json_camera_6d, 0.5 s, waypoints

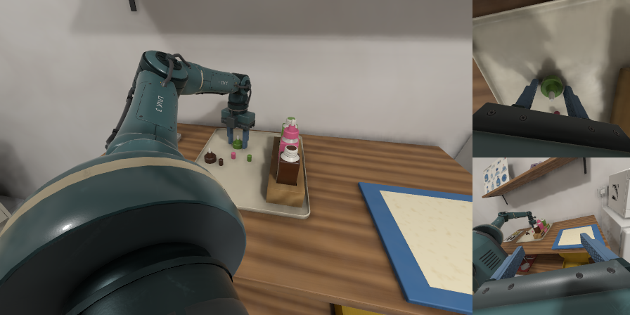R 404 219 -80, -12 -49 86, 99 0 14, 110. L 5 -54 768, -1 83 55, 83 31 -47, 51. Base. Head 61 34. Camera 403, 0 -83 -56
{"right": {"position": [0.404, 0.219, -0.080], "rotation": [0.066, -0.871, -0.487, 0.990, -0.004, 0.141], "gripper": 0.110}, "left": {"position": [0.005, -0.054, 0.768], "rotation": [0.562, -0.455, 0.691, 0.827, 0.314, -0.466], "gripper": 0.051}, "base": [0.000, 0.000, 0.000], "head": [1.073, 0.589]}

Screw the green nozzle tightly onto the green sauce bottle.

{"right": {"position": [0.404, 0.219, -0.080], "rotation": [0.066, -0.871, -0.488, 0.990, -0.004, 0.141], "gripper": 0.110}, "left": {"position": [0.005, -0.052, 0.770], "rotation": [0.562, -0.457, 0.689, 0.827, 0.314, -0.467], "gripper": 0.047}, "base": [0.000, 0.000, 0.000], "head": [1.072, 0.589]}
